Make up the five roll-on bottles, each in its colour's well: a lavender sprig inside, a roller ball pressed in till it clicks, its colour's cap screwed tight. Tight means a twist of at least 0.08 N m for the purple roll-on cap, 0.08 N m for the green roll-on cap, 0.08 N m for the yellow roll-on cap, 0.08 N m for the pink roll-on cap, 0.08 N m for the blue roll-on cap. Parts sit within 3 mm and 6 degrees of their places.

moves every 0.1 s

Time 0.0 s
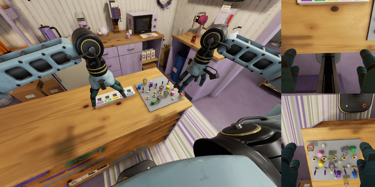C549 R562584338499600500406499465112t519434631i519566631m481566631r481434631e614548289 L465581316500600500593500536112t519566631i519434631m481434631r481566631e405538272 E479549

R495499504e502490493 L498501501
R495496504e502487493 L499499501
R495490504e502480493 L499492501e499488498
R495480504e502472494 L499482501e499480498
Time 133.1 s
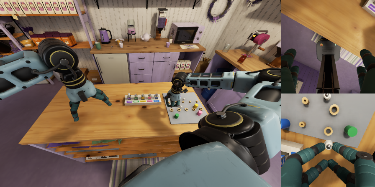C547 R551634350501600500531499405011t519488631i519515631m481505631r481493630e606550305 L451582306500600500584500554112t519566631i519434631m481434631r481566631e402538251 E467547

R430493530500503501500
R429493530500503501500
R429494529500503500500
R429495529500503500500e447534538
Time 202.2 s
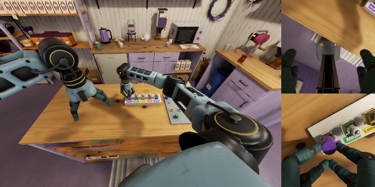C547 R476634372500600500589500455019t519484630i519520630m481506630r481496631e541577333 L451582306500600500584500554112t519566631i519434631m481434631r481566631e402538251 E467547

R497502504500525500500
R497502504500525500500
R497502505500525500500
R497502505500524500500
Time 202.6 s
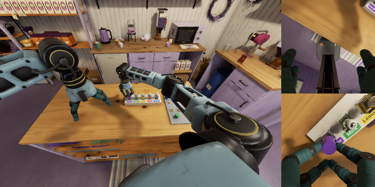C547 R475635373500600500574500432019t519484630i519520630m481506630r481496631e539577332 L451582306500600500584500554112t519566631i519434631m481434631r481566631e402538251 E467547

R497502505500524500500
R498502505500525500500
R498502505500525500500
R498502505500525500500
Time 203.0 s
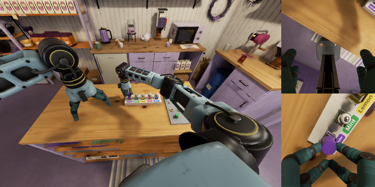C547 R474635374500600500553500415019t519484630i519519630m481506630r481496631e537577332 L451582306500600500584500554112t519566631i519434631m481434631r481566631e402538251 E467547

R498502505500525500500
R498502505500525500500
R499502505500525500500
R499502506500525500500
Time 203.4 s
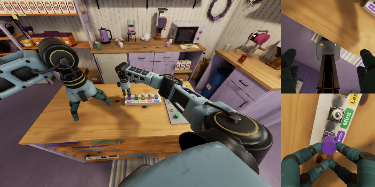C547 R474635375500600500532500405020t519484630i519519630m481506630r481496631e536577332 L451582306500600500584500554112t519566631i519434631m481434631r481566631e402538251 E467547

R499502506500523500500
R499502504500517500500
hold
hold
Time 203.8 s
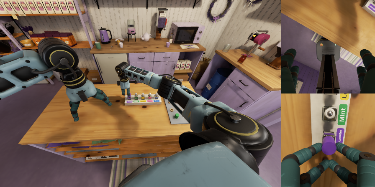C547 R473635376500600500509500400020t519484630i519520630m481506630r481496631e535577332 L451582306500600500584500554112t519566631i519434631m481434631r481566631e402538251 E467547

R500502502
hold
hold
hold
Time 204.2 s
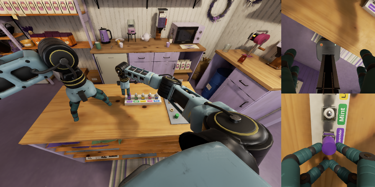C547 R473635376500600500508500400020t519484630i519520630m481506630r481496631e535577332 L451582306500600500584500554112t519566631i519434631m481434631r481566631e402538251 E467547

hold
hold
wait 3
R500502503500508500500
R500502504500515500500t500519492i500469484
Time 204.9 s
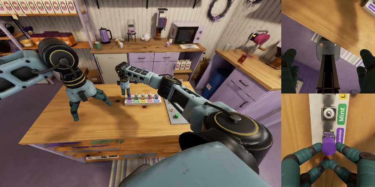C547 R474635376500600500504500400020t519484630i519519630m481506630r481496631e535577332 L451582306500600500584500554112t519566631i519434631m481434631r481566631e402538251 E467547

R500502505500521500500
R500502505500523500500
R500502505500518500500
hold
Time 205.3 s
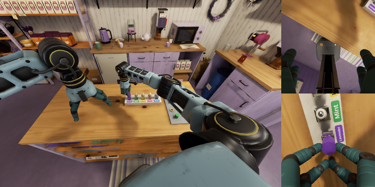C547 R474635377500600500483500401019t518484630i519519630m481506630r481496631e534577331 L451582306500600500584500554112t519566631i519434631m481434631r481566631e402538251 E467547

hold
R500502502
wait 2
Rt501510496i500483493m500485492r500516491
Rt500501500i500501500m500499500r500499500
R500503501t500498500i500502500m500502500r500498500
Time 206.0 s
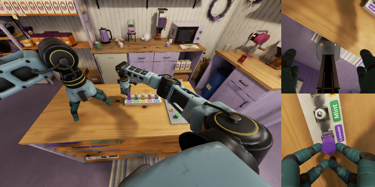C547 R473635377500600500481500402022t518483630i519521630m481507631r481494631e534577331 L451582306500600500584500554112t519566631i519434631m481434631r481566631e402538251 E467547

Rt500496500i500504500m500504500r500496500
Rt500493500i500507500m500513500r500489500
Rt501492500m500513500r500485499
Rt501495500i500502500r500487499
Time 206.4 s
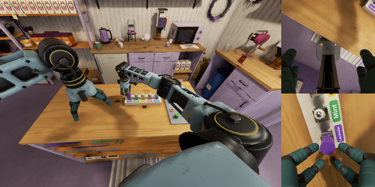C547 R474635377500600500481500402036t518475630i519527631m481518631r481483631e534577331 L451582306500600500584500554112t519566631i519434631m481434631r481566631e402538251 E467547

Rt501501500i500496500m500506500r500492500
hold
hold
R503501502
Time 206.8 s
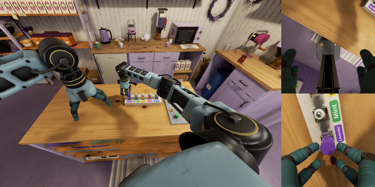C547 R474635377500600500481500402030t519477630i519523630m481522631r481478631e534577331 L451582306500600500584500554112t519566631i519434631m481434631r481566631e402538251 E467547

R507501501t500501501
R511499500
R513497499
R512495499
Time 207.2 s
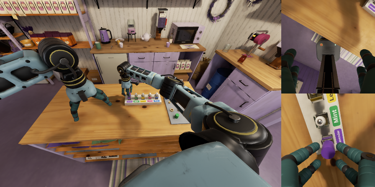C547 R477634377500600500481500402029t519477631i519522630m481523631r481478631e537578332 L451582306500600500584500554112t519566631i519434631m481434631r481566631e402538251 E467547

R508497500
hold
hold
hold
hold
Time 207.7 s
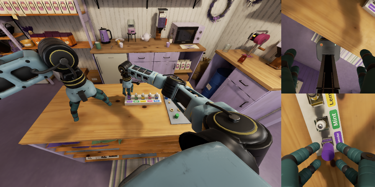C547 R478633376500600500481500402029t519478631i519522630m481523631r481478631e540578332 L451582306500600500584500554112t519566631i519434631m481434631r481566631e402538251 E467547

hold
R501494502500496500500
R504487500500492500500t500496500i500504501m500504500r500496500
R514482496500485500500
R525483491500480500500m500503500
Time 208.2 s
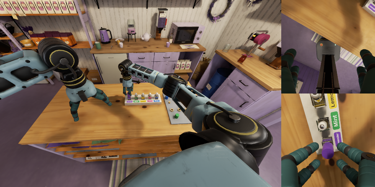C547 R479630376500600500487500401034t519475631i519525631m481525631r481476631e542577333 L451582306500600500584500554112t519566631i519434631m481434631r481566631e402538251 E467547

R536488486500476500500
R544493483499474500500
R547498480499474500500
R549501480499473500500
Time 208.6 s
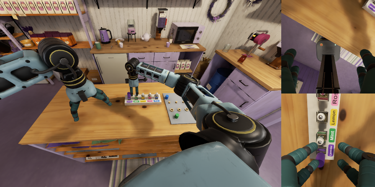C547 R491626371499600501514501401036t519474631i519526631m481526631r481474631e557576333 L451582306500600500584500554112t519566631i519434631m481434631r481566631e402538251 E467547

R549504479499473499500
R549506479499473499500
R549507480499474499500
R549508480499474500500
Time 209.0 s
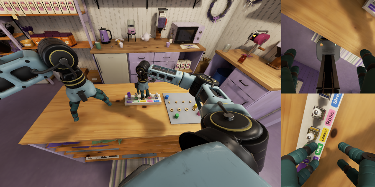C547 R506627364500600501541501409036t519474631i519526631m481526631r481474631e574574329 L451582306500600500584500554112t519566631i519434631m481434631r481566631e402538251 E467547

R549509480499474500500
R549510479499473499500
R549511480499473499500
R548511480499474499500
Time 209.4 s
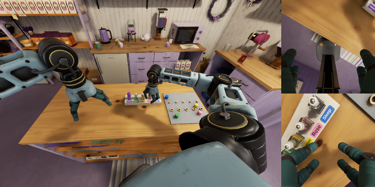C547 R521629357500600501565501424036t519474631i519526631m481526631r481474631e589569322 L451582306500600500584500554112t519566631i519434631m481434631r481566631e402538251 E467547

R548511480499474499500
R548512480499474500500
R548512481499474500500
R548513481499474500500
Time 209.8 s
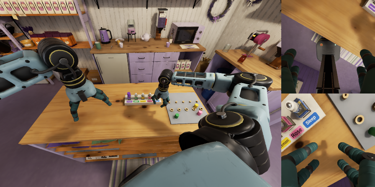C547 R536632351500600501584501446036t519474631i519526631m481526631r481474631e600559313 L451582306500600500584500554112t519566631i519434631m481434631r481566631e402538251 E467547

R547513480499474499500
R547514480499474499500
R547515481499474500500
R547516481500474500500
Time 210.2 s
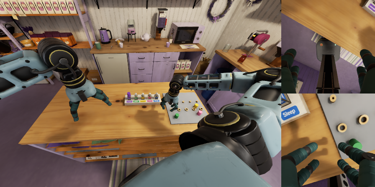C547 R551636344500600500596500471036t519474631i519526631m481526631r481474631e606549305 L451582306500600500584500554112t519566631i519434631m481434631r481566631e402538251 E467547

R544516483500474500500
R539515484500474500500
R531514488499474500500
R522513492499475499500
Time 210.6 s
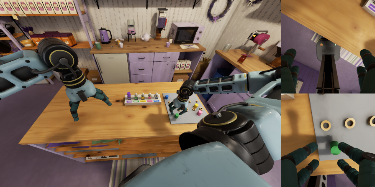C547 R563640338500600500600500499036t519474631i519526631m481526631r481474631e608541298 L451582306500600500584500554112t519566631i519434631m481434631r481566631e402538251 E467547

R514510496500482499500
R507507499500489499500
hold
hold
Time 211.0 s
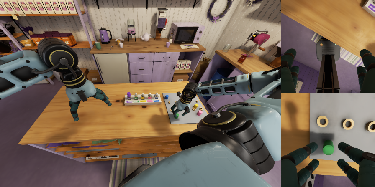C547 R567643337500600500599499515036t519474631i519526631m481526631r481474631e608539298 L451582306500600500584500554112t519566631i519434631m481434631r481566631e402538251 E467547

hold
hold
R501507502t500513500i500487500m500488500r500512500
R501513502499501501500
R501517502t500512500i500488500m500488500r500512500
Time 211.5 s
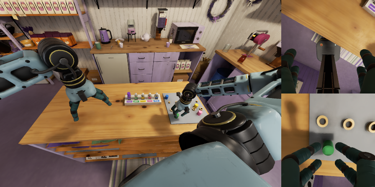C547 R567644337500600500599500516019t519483632i519518632m481519631r481482631e608540298 L451582306500600500584500554112t519566631i519434631m481434631r481566631e402538251 E467547

R501518502t500504498i500494498m500495498r500506498
R501516502t500505500i500495500m500496500r500505500
R500513502t500505500i500495500m500496500r500505500
R501509502m500497501
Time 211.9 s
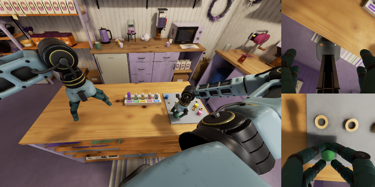C547 R567648337500600499599500515005t519490631i519511631m481512631r481489631e608543300 L451582306500600500584500554112t519566631i519434631m481434631r481566631e402538251 E467547

Rt500505500i500495500m500496500r500505500
Rt500505500i500495500m500496500r500505500
Rm500495500r500505500
Rt500502499i500496498m500497499r500503499
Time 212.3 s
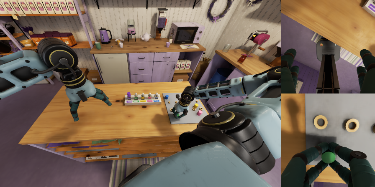C547 R567649337500600500599500515000t519494632i519508632m481509631r481493632e608543301 L451582306500600500584500554112t519566631i519434631m481434631r481566631e402538251 E467547

Rt500506497i500490495m500492496r500508496
R500501502500499500500t499510494i500484491m500486492r500514492
R497494503500496500500t499512494i500482491m500484492r500516491
R492486506500492500500r500515492
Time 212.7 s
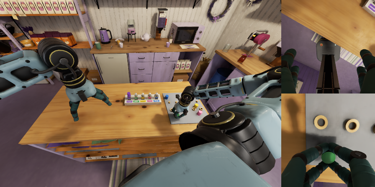C547 R567649337500600500599500516000t519495631i519506631m481507630r481495630e608543301 L451582306500600500584500554112t519566631i519434631m481434631r481566631e402538251 E467547

R480479512500486500500t500511495
R467476520500481500500
R456476526500477500500
R449478530500475500500
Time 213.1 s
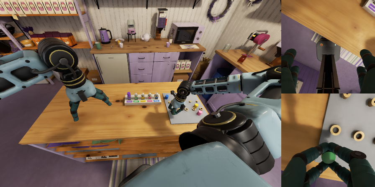C547 R558642342500600500594500533000t519495631i519506631m481506630r481495630e607545303 L451582306500600500584500554112t519566631i519434631m481434631r481566631e402538252 E467547

R446480531500474500500
R444481531500474500500
R444482532500475500500
R443483532500475500500
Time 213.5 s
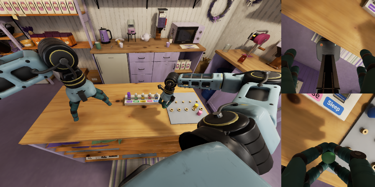C547 R541635351500600499581500558000t519495631i519506631m481506630r481495630e601558312 L451582306500600500584500554112t519566631i519434631m481434631r481566631e402538251 E467547

R442483532500475501500e461538533
R442484532500475501500e455532533
R442485532500474500500
R442486532501474500500
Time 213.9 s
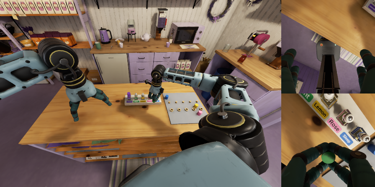C547 R523630360500600499563501578000t519495631i519506631m481506630r481495630e588570322 L451582306500600500584500554112t519566631i519434631m481434631r481566631e402538251 E467547

R442487532501474500500
R442489532501475500500
R444491531501475500500
R446493530501475500500
